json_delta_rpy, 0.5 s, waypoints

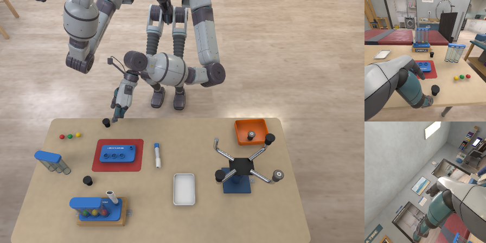R 738 -129 596, 75 64 17, 59 -76 27, 119, tips 21 -14 152, 30 130 154, 6 130 155. L 808 -79 84, 18 -51 -84, -94 -33 0, 38, tips 21 -18 153, 21 -98 155, 9 -54 93. Base. Camera 1459 323 1019, -56 -8 -82, -13 99 -1

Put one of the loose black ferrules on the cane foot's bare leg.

{"right": {"position": {"x": 0.1, "y": 0.0, "z": -0.1}}, "left": {"position": {"x": 13.2, "y": -23.5, "z": -35.0}, "grip": 0.20, "thumb": {"thumb_x": 0.0, "thumb_y": -9.3, "thumb_z": 0.0}, "index": {"index_x": 1.1, "index_y": 10.3, "index_z": 0.0}, "middle": {"middle_x": 0.0, "middle_y": 0.1, "middle_z": -1.2}}, "base": {"forward": 0.5, "left": 0.2, "turn_left": 0.0}}
